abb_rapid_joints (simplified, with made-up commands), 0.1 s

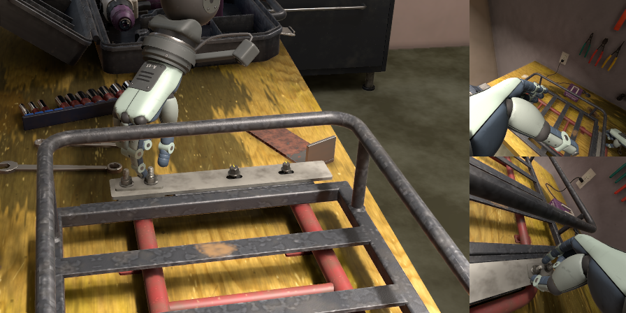R joints 122 1 -16 70 -34 -11 -3, 670 -196 997, 2 11 -99, 94 33 6, 13, tips 12 21 105, 13 58 105, 6 37 62, -8 34 55. L joints 158 49 66 103 57 -16 30, 517 160 1351, 33 -78 -53, -86 -48 17, 81, tips 13 10 103, 18 -89 104, 3 -89 105, -11 -90 102. Torso joints 756. Camera 1046 505 1470, -50 -71 -50, -83 56 2
T_ROB_R: MoveAbsJ [121.8,0.7,-16.3,70.2,-33.5,-11.0,-3.4], v10, fine, tool0;
T_ROB_R: g_MoveTo 13.4;
T_ROB_R: Set_thumb [12.4,21.1,104.7];
T_ROB_R: Set_index [12.9,57.6,105.2];
T_ROB_R: Set_middle [5.7,36.7,61.9];
T_ROB_R: Set_ring [-8.5,33.6,55.5];
T_ROB_L: MoveAbsJ [157.8,48.8,65.9,102.6,57.0,-15.6,30.5], v10, fine, tool0;
T_ROB_L: g_MoveTo 80.6;
T_ROB_L: Set_thumb [12.6,10.3,103.3];
T_ROB_L: Set_index [17.8,-89.0,104.3];
T_ROB_L: Set_middle [3.3,-89.5,105.3];
T_ROB_L: Set_ring [-10.6,-90.1,102.1];
Set_torso [755.9];

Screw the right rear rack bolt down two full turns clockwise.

T_ROB_R: MoveAbsJ [125.7,0.2,-15.1,76.3,-29.3,-7.7,2.9], v300, fine, tool0;
T_ROB_R: g_MoveTo 13.2;
T_ROB_R: Set_thumb [12.6,21.3,104.7];
T_ROB_R: Set_index [13.1,58.0,105.5];
T_ROB_R: Set_middle [5.6,36.8,62.1];
T_ROB_R: Set_ring [-8.5,33.6,55.6];
